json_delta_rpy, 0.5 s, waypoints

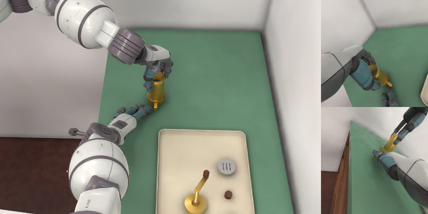R 712 -16 761, 15 11 -98, 81 56 18, 36, tips 73 128 92, 37 178 119, 6 191 122. L 862 79 899, 0 -2 -100, -84 -54 1, 63, tips 21 -16 153, 30 -100 154, 6 -100 155. Base. Camera 488 -814 1937, 25 58 -77, 92 -39 1

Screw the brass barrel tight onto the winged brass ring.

{"right": {"position": {"x": -0.9, "y": -0.6, "z": -2.2}, "rotation": {"roll": -0.3, "pitch": 0.8, "yaw": -0.1}, "grip": 0.28, "thumb": {"thumb_x": -0.2, "thumb_y": 0.1, "thumb_z": -0.1}, "index": {"index_x": 1.0, "index_y": -1.0, "index_z": 1.0}, "middle": {"middle_x": 0.2, "middle_y": -3.8, "middle_z": 6.4}}, "left": {"position": {"x": -2.4, "y": 0.8, "z": -1.7}, "rotation": {"roll": 1.3, "pitch": 0.0, "yaw": 59.5}, "thumb": {"thumb_x": 0.1, "thumb_y": -0.6, "thumb_z": 0.0}, "index": {"index_x": -0.2, "index_y": -0.6, "index_z": -0.2}, "middle": {"middle_x": 0.0, "middle_y": 0.2, "middle_z": 0.0}}, "base": {"forward": -0.1, "left": -0.1, "turn_left": 0.0}}
